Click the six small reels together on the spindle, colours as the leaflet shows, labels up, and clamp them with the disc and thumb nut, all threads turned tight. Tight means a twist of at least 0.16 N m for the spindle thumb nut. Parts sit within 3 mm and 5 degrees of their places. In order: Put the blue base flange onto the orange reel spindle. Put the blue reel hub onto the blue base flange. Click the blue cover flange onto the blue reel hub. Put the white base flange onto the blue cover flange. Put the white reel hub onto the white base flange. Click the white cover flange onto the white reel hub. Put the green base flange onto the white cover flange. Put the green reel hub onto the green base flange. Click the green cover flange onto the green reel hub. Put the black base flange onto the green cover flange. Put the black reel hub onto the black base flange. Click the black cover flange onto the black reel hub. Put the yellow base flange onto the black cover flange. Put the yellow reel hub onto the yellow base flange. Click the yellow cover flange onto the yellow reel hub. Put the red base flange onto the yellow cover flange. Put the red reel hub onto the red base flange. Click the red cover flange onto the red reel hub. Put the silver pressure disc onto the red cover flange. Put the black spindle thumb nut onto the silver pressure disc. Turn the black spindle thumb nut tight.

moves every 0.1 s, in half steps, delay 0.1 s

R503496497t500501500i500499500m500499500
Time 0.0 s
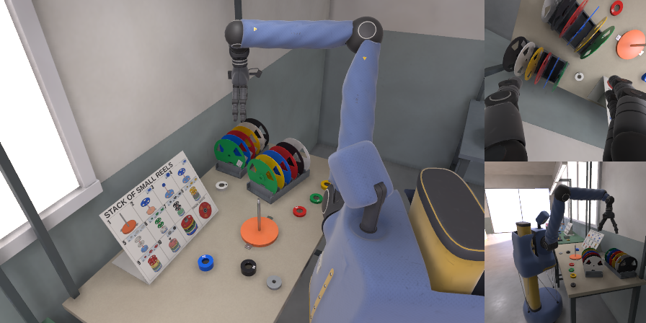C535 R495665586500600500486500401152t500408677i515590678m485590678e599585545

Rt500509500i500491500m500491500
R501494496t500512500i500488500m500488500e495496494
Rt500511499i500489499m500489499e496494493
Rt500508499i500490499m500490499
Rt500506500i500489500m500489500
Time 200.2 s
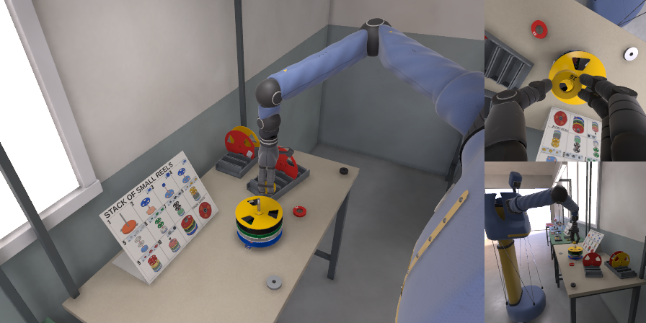C535 R514702500499600499481499402046t500466676i515534678m485535678e610588549

R464508466500490500500e444454477
R484536483500494500500e466494488
R496560493e482530499
R499570498
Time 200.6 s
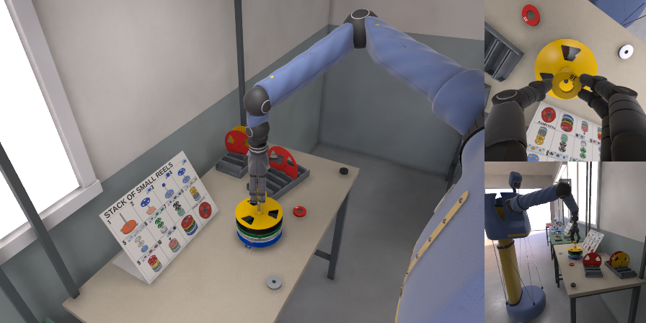C535 R508707495500600500488500401046t500466676i515534678m485535678e595579544

R501562498499500502500e496556505
R501544496e501548504
R501520496
hold
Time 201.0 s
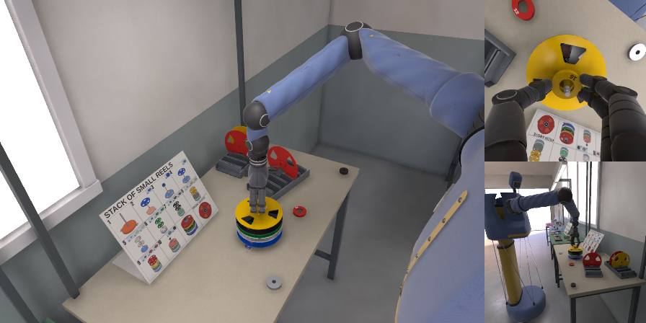C535 R507719495500600499488499401046t500466676i515534678m485535678e593588544

hold
hold
hold
R501506498t500516496i500488498m500487497
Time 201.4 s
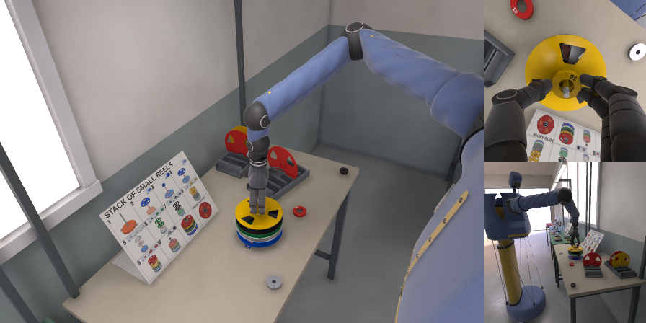C535 R508719495500600499488499401046t500466676i515534678m485535678e593589544

R501512496t500523493i500483496m500481495
R501514496t500524492i500482495
R501512496i500481495m500480494
R501512496t500523493i500482495m500480495
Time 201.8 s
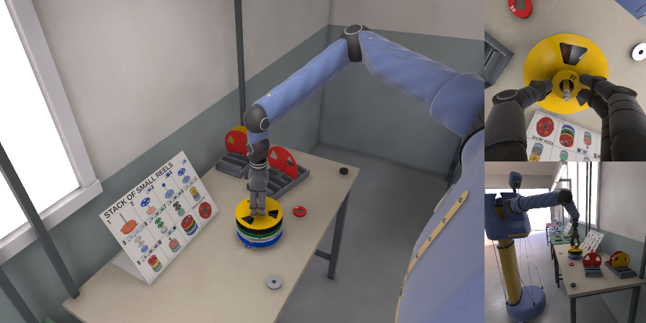C535 R507722495500600499488499401045t500466676i515534678m485534678e593590544

R501510496
R501510496
R501510496
R501510496t500522493i500483496m500482495
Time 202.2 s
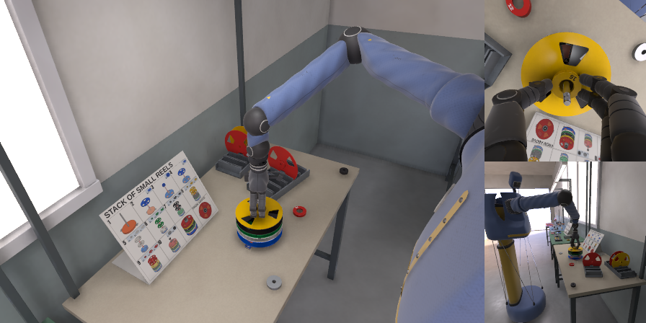C535 R507723495499600499488499401045t500466676i515533677m485534678e592592544

hold
hold
R503502497t500511497i500492498m500491498
R503496497t500500501i500499500m500500501
Rt500499500i500501500m500501500
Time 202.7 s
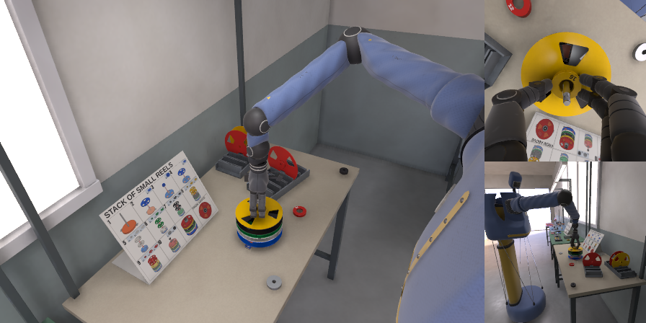C535 R507724495500600500488500401045t500466676i515533677m485534678e592592544

R503496497t500498500i500502500m500502500
Rt500497500i500503500m500503500
R501496496t500493500i500506500m500506500
hold
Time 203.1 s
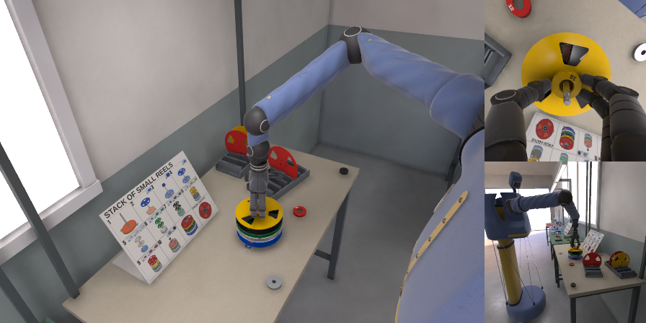C535 R508723495500600499488499401051t500463677i515536678m485537678e593592544

R499494498t500496500m500503500
R501478498
R501458496t500504500i500496500m500496500
R501432496t500512500i500489500m500488500e512462502
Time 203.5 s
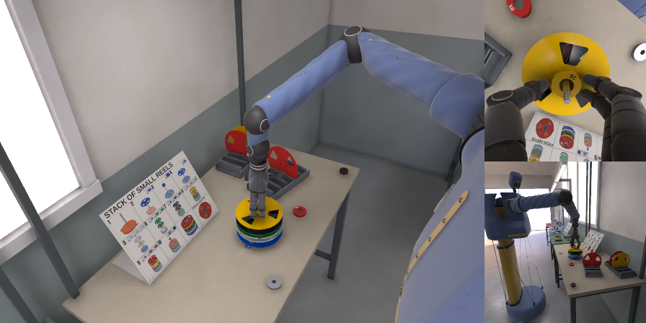C535 R507722495499600499488499401061t500457677i515541678m485541678e593591544

R501418498t500512500i500489500m500488500e513452500
R501418502t500512500i500489500m500488500
R503434511502502501500t500512500i500489500m500488500
R503454539503504505500t500512500i500489500m500488500
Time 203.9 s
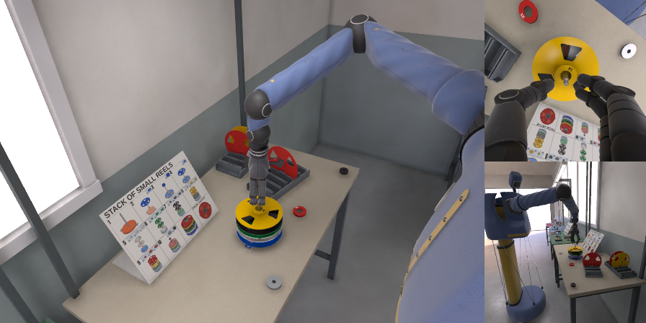C535 R508709495499600499488499401040t500468677i515531678m485531678e596582545

R508472565503508511500t500505500i500490500m500495500
R512486593504510516500t500504500i500496500m500495500e591508525
R513490610507512519500t500501500i500501500m500499500e599510524
R513494619508514521500t500506498i500498499m500495499e604516521
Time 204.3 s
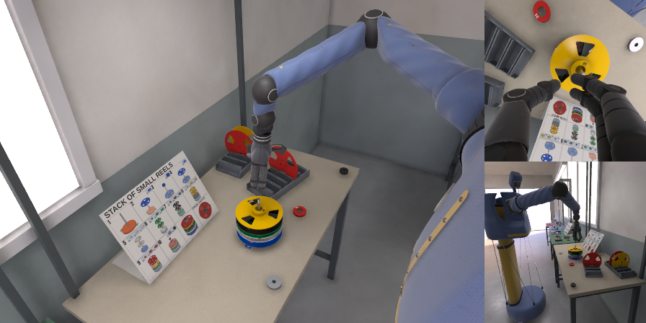C535 R509700508492600501483500401016t500480677i515518678m485519678e609580548

R513496619508514521500t500501500i500498500m500498500e605526519
R514498621508514523500t500504499i500497499m500497499e602528514
R512502620508514523500t500507498i500494499m500494498e595530510
R512502620508512523500t500498501i500499501m500500501e590532506
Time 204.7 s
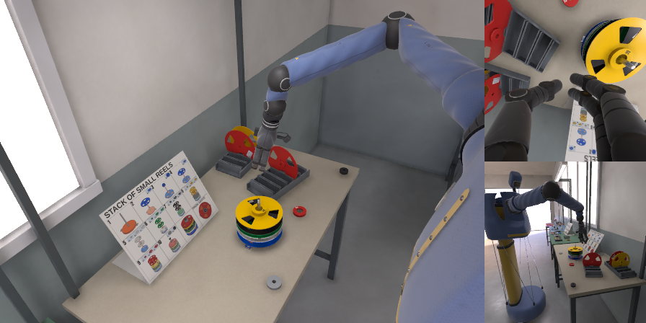C535 R511700531480598507475501403011t500483676i515518677m485516678e630584552

R514500621508512523500m500502501e585530502
R514502621508514523500i500502501e584530500
R514502619508514523500e571532498
R512502620508514523500e566530497
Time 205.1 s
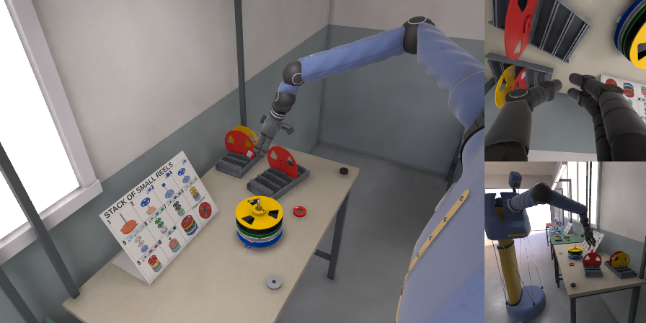C535 R513701560464592514464501407011t500482677i515516678m485516678e648589552

R512502620510514524500e553530497
R512502620510514524500e552528495
R513502619508514523500e541528496
R512502606508512521500e530524497
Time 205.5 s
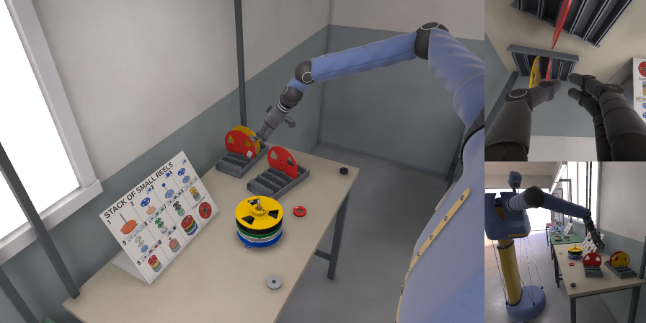C535 R516702586453585523455499411012t500482677i515516678m485516678e659594551

R509500588507510519500
R506500564506508514500
R504498541505506510500
R501496517
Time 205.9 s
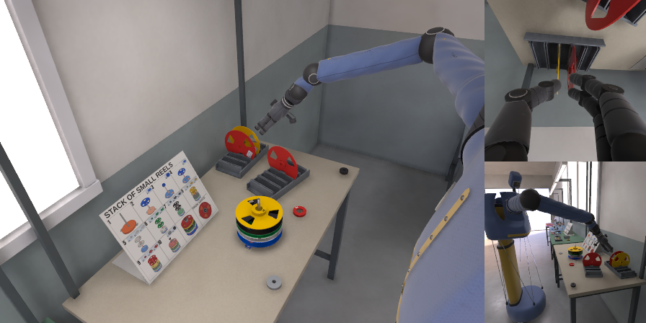C535 R518703606445578529449496414012t500482677i515516678m485516678e664598551

hold
hold
hold
R501496498
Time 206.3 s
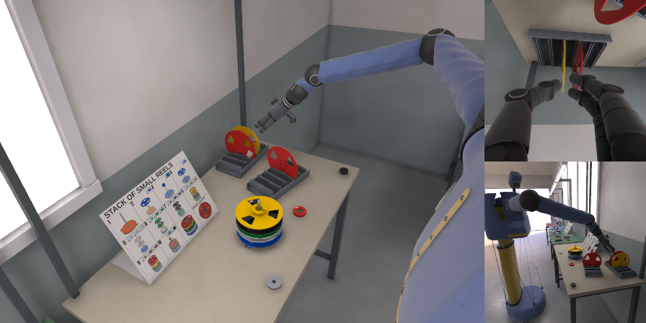C535 R518703609443576531448496415012t500482677i515516678m485516678e665599551

hold
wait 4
R499496496
hold
hold
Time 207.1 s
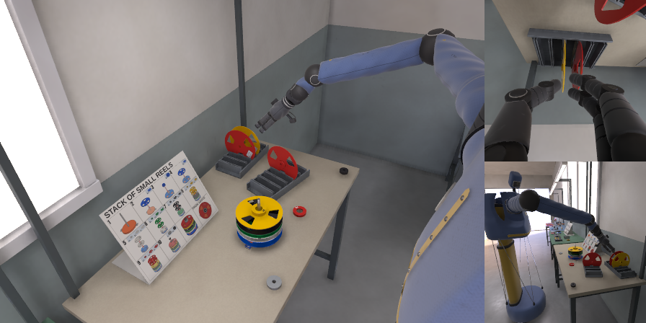C535 R518703609443576531448496415012t500482677i515516678m485516678e665599551

hold
R491510502
R481524509
R471538514
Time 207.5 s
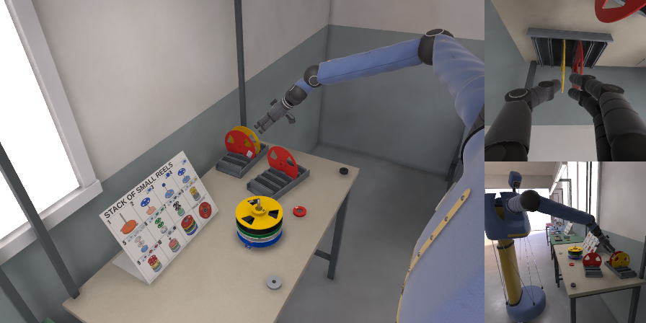C535 R516705610443576531448496415012t500482677i515516678m485516678e664599551

R468540516
R473534513
R481526509e459508504
R485520508e461508503
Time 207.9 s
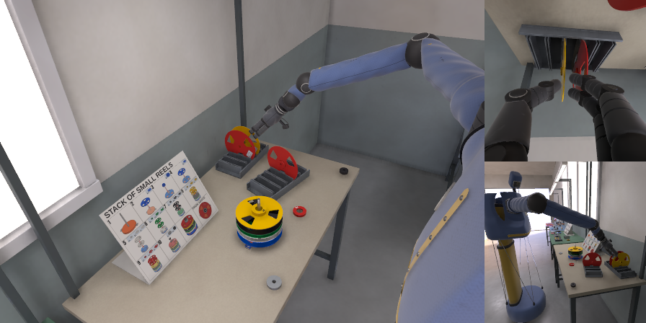C535 R510713614443576531448496415012t500482677i515516678m485516678e655602552

R486516506
R493508504
hold
hold
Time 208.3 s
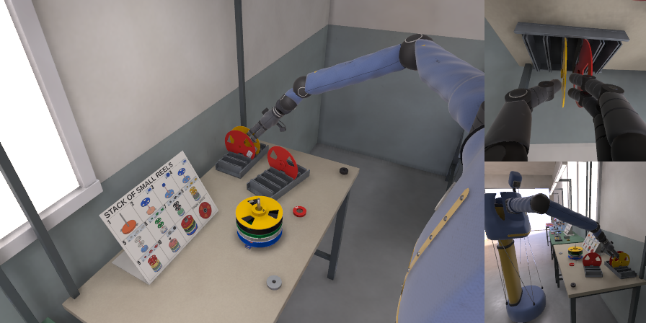C535 R508717615443576531448496415012t500482677i515516678m485516678e650603553

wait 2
R499498498t500505500i500496500m500496500
Rt500506500i500495500m500495500
R499498498t500506500i500495500m500495500
Rt500506500i500495500m500495500
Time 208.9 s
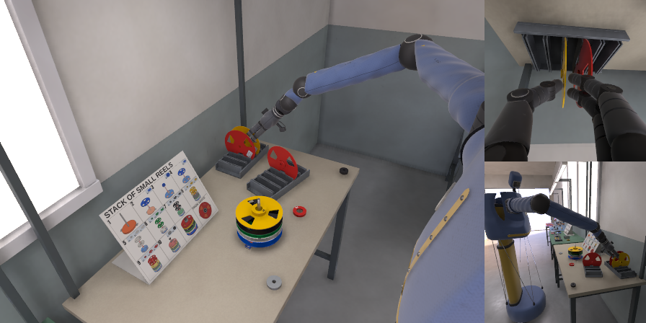C535 R508717615443576531448496415008t500484677i515515678m485515678e649603553

Rt500505500i500495500m500495500
Rt500510495i500492496m500492496
Rt500520488i500484492m500484492
R501494498t500529482i500478488m500478488
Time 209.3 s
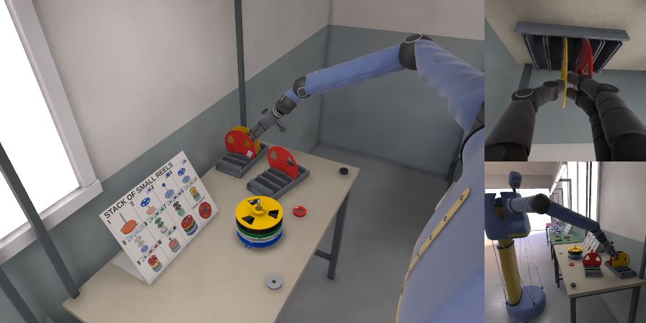C535 R507717615443576531448496415000t500489677i515510679m485510679e649603553

R504478495t500527483
R511458491t500527484i500478489m500478489
R519434485
R527418481
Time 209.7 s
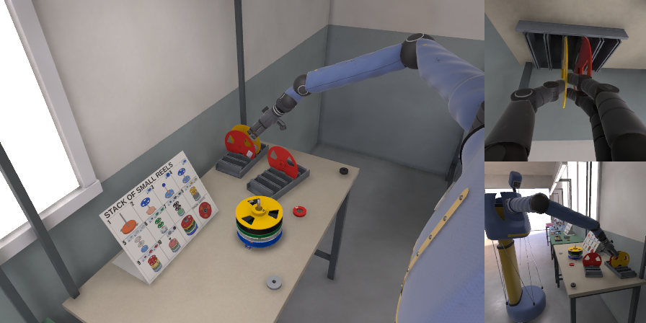C535 R508714615443576531448496415000t500491676i515509677m485509678e652602552

R530396476e548468493
R538386472501500498500
R538384472
R536392471
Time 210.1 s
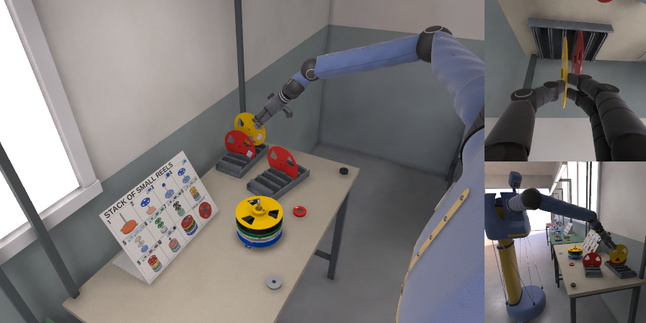C535 R515694610443576532448497415000t500491676i515509677m485509678e664596551

R530412469496500501500
R526434462493502504500
R523460438483502509500
R523478415474502517500
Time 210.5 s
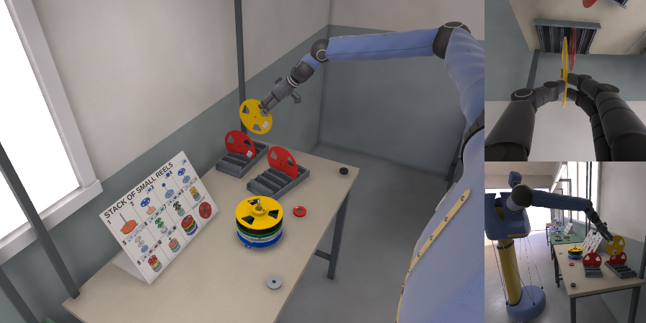C535 R521676604443576531447494415000t500491676i515509677m485509678e675593548

R523496394464500523500e569520479
R519508382458498527500e574522476
R512518376455498530500
R508526375453498530500
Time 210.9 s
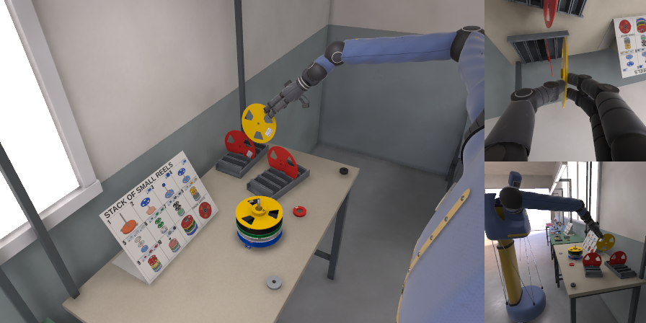C535 R525675584432572514449468420000t500491676i515509677m485509678e689597544

R506530376453496532500
R506532376453496532500
R506534375453496532500
R504532374452496534500
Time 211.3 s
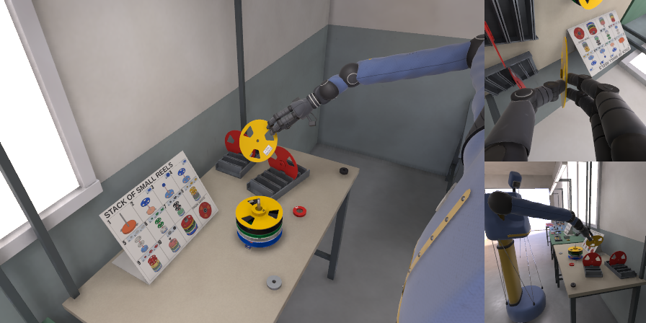C535 R526681558418557493460434437000t500491676i515509677m485509678e700602540

R506534376452496534500
R506538376452496534500
R504540376453496532500
R503542378455496532500e438530527
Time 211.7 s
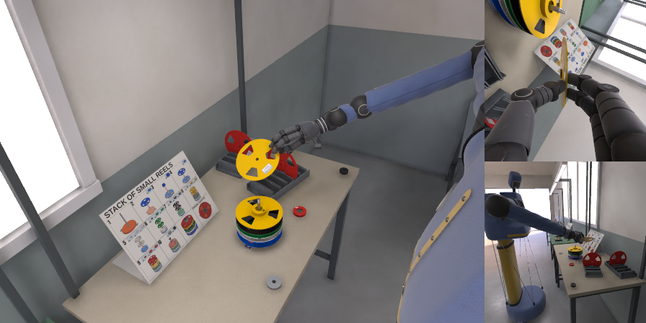C535 R527688532408532476478410463000t500491676i515509677m485509678e702606539

R503544384457498531500
R504544397462498528500
R504550418470498522500
R503548442478500516500
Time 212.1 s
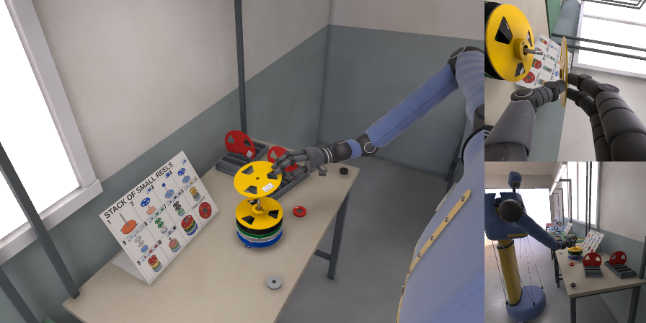C535 R527695511405508470495401489000t500491676i515509677m485509678e688614544

R502546465489500509500
R503540484e473542500
R502522494e490528497
R501508498499500502500
